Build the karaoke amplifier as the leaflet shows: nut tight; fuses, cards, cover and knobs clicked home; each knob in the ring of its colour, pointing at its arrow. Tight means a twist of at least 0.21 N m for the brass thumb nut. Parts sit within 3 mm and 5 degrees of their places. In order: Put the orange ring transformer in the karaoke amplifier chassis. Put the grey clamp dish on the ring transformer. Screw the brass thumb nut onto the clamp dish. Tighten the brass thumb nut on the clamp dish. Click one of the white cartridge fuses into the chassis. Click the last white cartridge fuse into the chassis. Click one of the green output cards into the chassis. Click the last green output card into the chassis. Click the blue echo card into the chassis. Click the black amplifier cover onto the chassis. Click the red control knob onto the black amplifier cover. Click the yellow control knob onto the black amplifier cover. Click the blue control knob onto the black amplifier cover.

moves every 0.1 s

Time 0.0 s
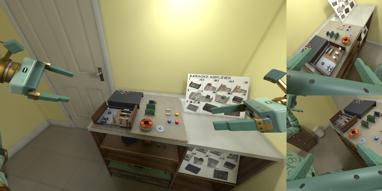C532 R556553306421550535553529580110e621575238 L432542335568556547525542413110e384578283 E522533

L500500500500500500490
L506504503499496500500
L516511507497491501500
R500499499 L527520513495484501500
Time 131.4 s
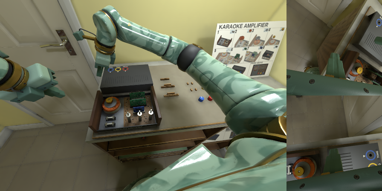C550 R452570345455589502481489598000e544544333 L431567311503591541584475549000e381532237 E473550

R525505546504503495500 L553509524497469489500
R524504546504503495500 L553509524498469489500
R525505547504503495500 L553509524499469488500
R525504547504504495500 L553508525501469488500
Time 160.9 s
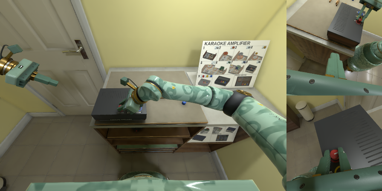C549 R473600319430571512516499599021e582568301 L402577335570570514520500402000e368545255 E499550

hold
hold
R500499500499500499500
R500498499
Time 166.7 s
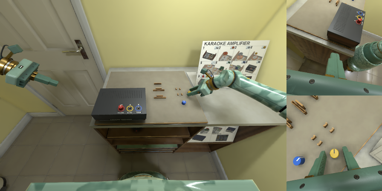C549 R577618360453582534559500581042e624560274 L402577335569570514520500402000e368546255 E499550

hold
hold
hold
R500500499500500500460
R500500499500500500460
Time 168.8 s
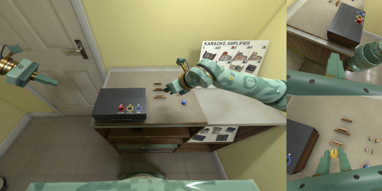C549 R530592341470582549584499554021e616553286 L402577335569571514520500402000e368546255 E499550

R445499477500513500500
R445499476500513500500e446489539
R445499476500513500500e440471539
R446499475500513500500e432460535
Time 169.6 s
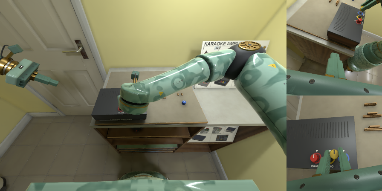C549 R488593322489582557598499521021e565534310 L402577335570570514520500402000e369546256 E499550

R482507491500504501500e471492499
hold
R499500498
hold
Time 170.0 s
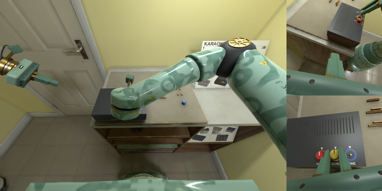C549 R485595321489581557598500519021e558532310 L402577335569570514520500402000e368546255 E499550

hold
R500500500
R499503499e497498500
R499505499499500500500e497496500
R500505499e496496499
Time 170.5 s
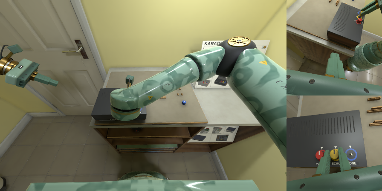C549 R485595320489582557598500519021e557531309 L402577335570570514520500402000e368545255 E499550

R500504499e497496499
R500504499e496496499
R500505499e495496499
R500505500e496495499
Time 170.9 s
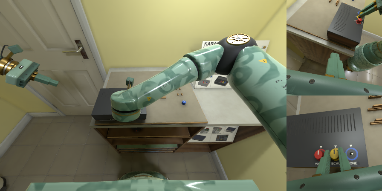C549 R485598320489582556598500519021e556529309 L402577335570570514520500402000e368546255 E499550

R501506500e496497499
R500507500500500500500e498498500
R500504499e498497500
R500503499e496496499
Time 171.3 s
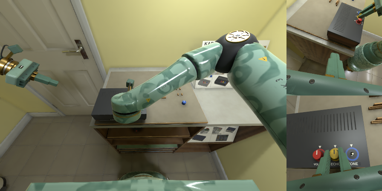C549 R485600320489582556598500519021e555527309 L402577335570570514520500402000e368546255 E499550

R500504499e496497499
R501505499e499501500
R501506499
R501508499
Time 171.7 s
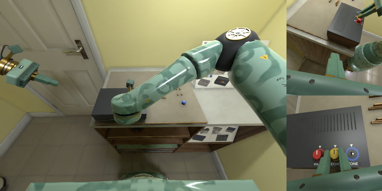C549 R485600321489581557598500519021e554526309 L402577335570570514520500402000e368546256 E499550

R501509500
R501510500
R501512500
R501513500
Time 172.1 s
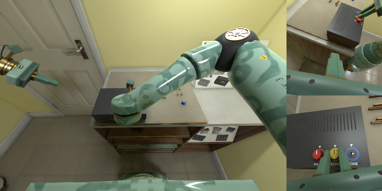C549 R485600321489581558598500519021e554526309 L402577335569570514520501402000e368546256 E499550

R500513500
R500500500499500499500
hold
hold
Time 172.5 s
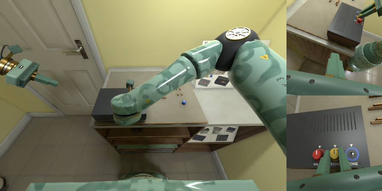C549 R485600320489581557598500519021e554526308 L402577335570570514520500402000e368545255 E499550

R500500500500500500500
hold
hold
R500499499499500500500
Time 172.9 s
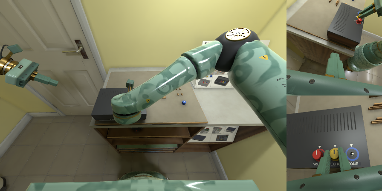C549 R485600320489581557598500519021e554526309 L402577335570570514520500402000e368545255 E499550

hold
R500498499
hold
hold
R500499499
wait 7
R500499499500500500511
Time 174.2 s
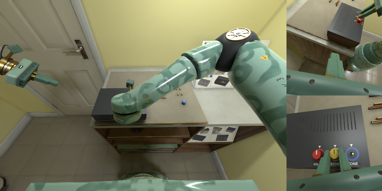C549 R485600320489582557598500519021e554526309 L402577335570570514520500402000e368545255 E499550

hold
hold
R501500500
R501498500
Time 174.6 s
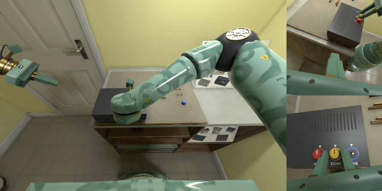C549 R485600320489582557598500519032e554526309 L402577335570570514520500402000e368546255 E499550

R503487500500499500500
R509476501500497500500
R526476505501491500500
R542482509502486500500
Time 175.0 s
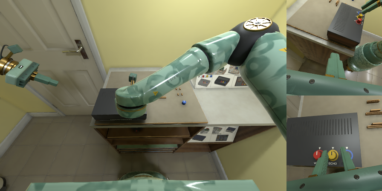C549 R490592321486581556597500525032e563521308 L402577335570570514520500402000e369546255 E499550

R552489511503483501500
R556494511503482501500
R556497510502481501500e583504470
R557497510502481502500e584503458
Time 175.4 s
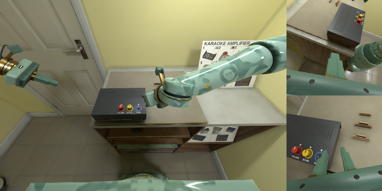C549 R509589325473579554589499546032e596521301 L402577335570570514520500402000e368545255 E499550

R557497510502481502500
R557497510502481502500
R556497510502481502500
R555497510502482502500e542509446 Le500501500
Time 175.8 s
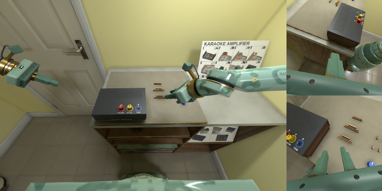C549 R536589330454577545570500571032e624523279 L402577335570570514520500402000e368546256 E499550

R552497509502483502500e531511454 Le500502500
R548498509502483502500e522517463
R547503509501483502500e516524471
R550512508501481502500
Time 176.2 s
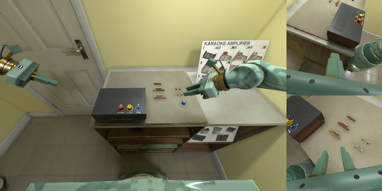C549 R557588334443574535552500585032e635530262 L402577335570570514520500402000e368546255 E499550

R543526507501483503500
R529539507502487502500
R515546505501492501500
R503541503
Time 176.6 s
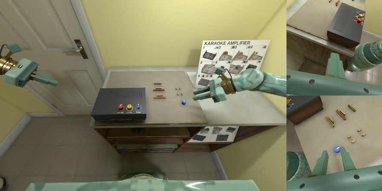C549 R571602337435572524535500594032e635537262 L402576335569571514520500402000e368546255 E499550

R499528501
R498512500
hold
R500499499500499500500
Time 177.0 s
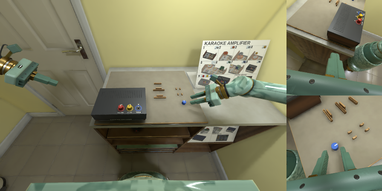C549 R570609338435572524534500594032e633539265 L402576335569571514520500402000e368546255 E499550

hold
hold
R498500500500500500510
R494505502
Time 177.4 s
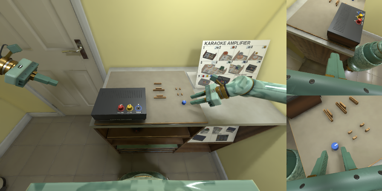C549 R570609338434572523533500594035e633539265 L402576335570570514520500402000e368546255 E499550

R489512504500499500500
R486516506 L500500500
R485516506501499499500
R488513504
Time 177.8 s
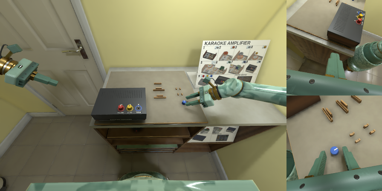C549 R565615340434572523532500595042e630542271 L402577335569571514520500402000e368546255 E499550

R490510503500500500500
hold
R499501501
R500500499
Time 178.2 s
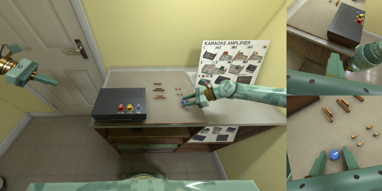C549 R562618341434572522532500595042e629543273 L402577335569570514520500402000e368546255 E499550

hold
R500500499500500500460
R500499500500500500460
R500499500500500500473
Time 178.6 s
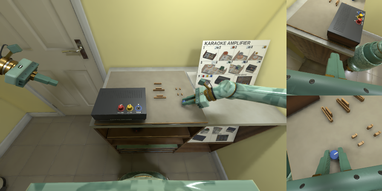C549 R562618341434572523532500595021e629543273 L402577335570570514520500402000e368546255 E499550

hold
R500498499
R500489500
R500476500
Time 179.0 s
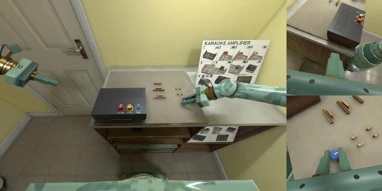C549 R562615341434572523532500595021e629543273 L402577335570570514520500402000e368546255 E499550

R496461499e505480493
R489452496e505476492
R474451492e501476498
R460458487e497478504
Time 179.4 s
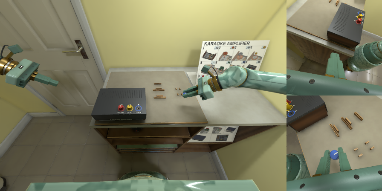C549 R557599340434572523532499595021e630534271 L402577335570570514520500402000e368546256 E499550

R448472484e490482514
R441486482500500500500e484482523
R438495480e474480532
R438498480e470485534
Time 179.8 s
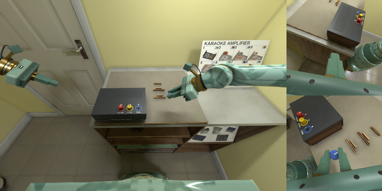C549 R530591331435572523532499595021e624526279 L402577335569571514520500402000e368546255 E499550

R437498480e466490535
R438501479e461498536
R441500481
R446503483
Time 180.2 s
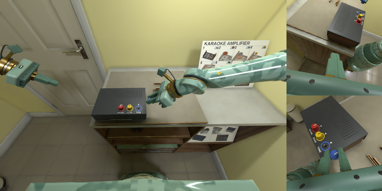C549 R508591324435572522532499595021e608524294 L402577335569571514520500402000e368546256 E499550

R458505488
R471507492
R486505496
R496502498
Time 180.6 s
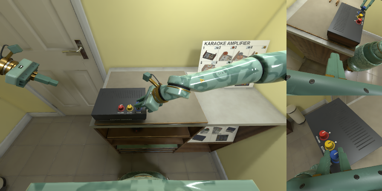C549 R494594320434572523532500595021e598530301 L402577335569571514520500402000e368546255 E499550

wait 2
R500500500
hold
R500500500
R501501500
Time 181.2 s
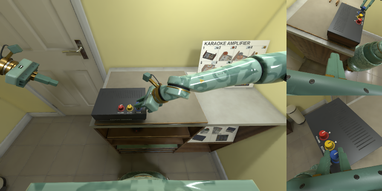C549 R494594320434572523532500595021e598530301 L402577335570570514520500402000e368546255 E499550

hold
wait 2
R500500499
R499502499
R499504499
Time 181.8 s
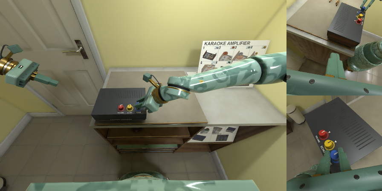C549 R494595320434572523532500595021e598531301 L402577335570570514520500402000e368546255 E499550

R500504500
R500504500
R500504499
R500504499
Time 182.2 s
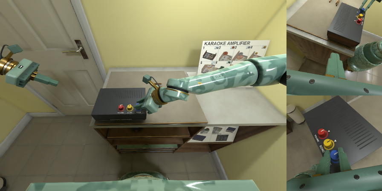C549 R494597320434572523532500595021e598533301 L402577335570570514520500402000e368546255 E499550

R500504499e498500501
R500505500
R500505500
R500504500
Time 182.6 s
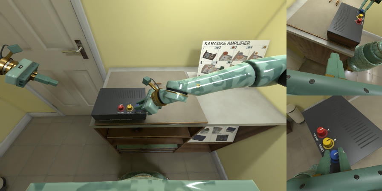C549 R494599320434572523532500595021e597533302 L402577335570570514520500402000e368546255 E499550

R500503500
R501503500
R501504500
R501506500
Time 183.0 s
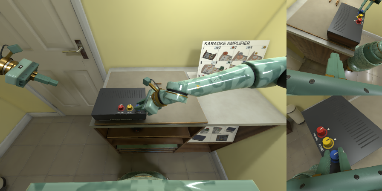C549 R494599320434571523532499595021e598534302 L402577335570570514520500402000e368546256 E499550

R500507500
R500508500
R500510500
R501511500
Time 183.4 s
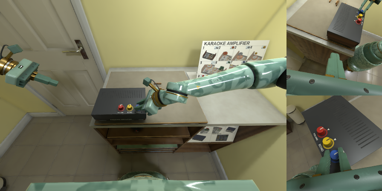C549 R494600320433571523532499595021e598535302 L402577335569570514520501402000e368546256 E499550

R500511500
R500513500
R500514500
R500500501500500500500
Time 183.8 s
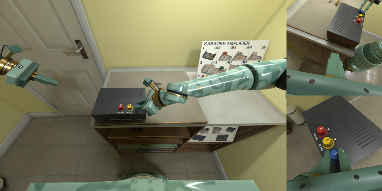C549 R494600320433570524532499595021e598536302 L402577335569570514520501402000e368546256 E499550

R500500500499500499500
hold
hold
hold
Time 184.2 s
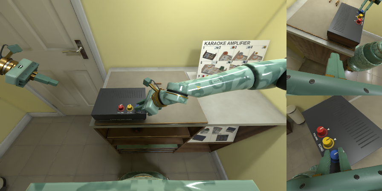C549 R494599320433571523532499595021e598536302 L402577335569570514520500402000e368546256 E499550

hold
R500500500499501499500
R500499500
R500499500500500499500
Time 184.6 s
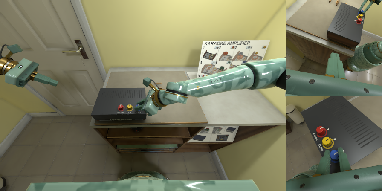C549 R494599320434572523533499595021e598535302 L402577335570570514520500402000e368546255 E499550

hold
hold
R500498500500500500512
hold
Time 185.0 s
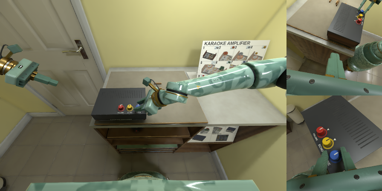C549 R494599320434572523532499595033e598535302 L402577335570570514520500402000e368546255 E499550

hold
hold
R500495499
R500484499
R500470500
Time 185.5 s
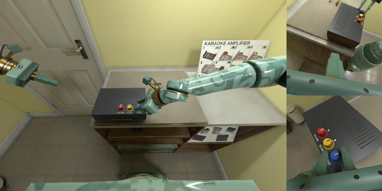C549 R494598320434572523532499595033e598533301 L402577335570570514520500402000e368546255 E499550

R500456500e501463495
R501446500e501454491
R501440500e503455487 Le500499499
R509442496
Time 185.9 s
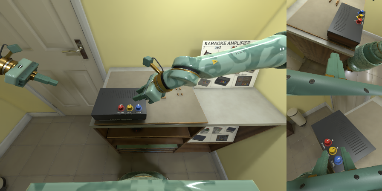C549 R494575320434572523533499595033e599516298 L402577335570570514520500402000e368546255 E499550

R523450488
R536467481
R545485477
R542500478
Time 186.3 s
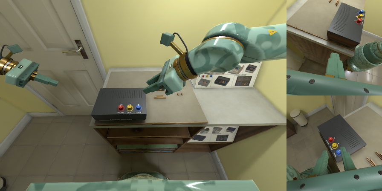C549 R505561315434571524533499595033e614510285 L402577335570570514520500402000e368546255 E499550

R532509483
R519511489
R507507495499500499500
hold
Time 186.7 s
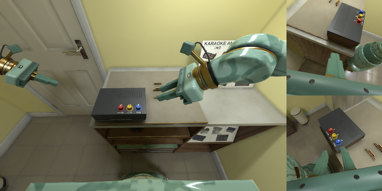C549 R516563308434572523532499595033e622515278 L402577335570570514520500402000e368546255 E499550

R500500500
hold
hold
hold
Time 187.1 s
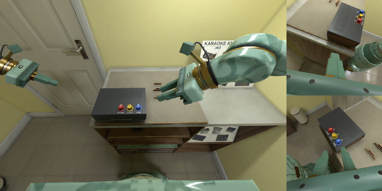C549 R516563309434572523532499595033e622515278 L402577335570570514520500402000e368546255 E499550

hold
hold
hold
hold
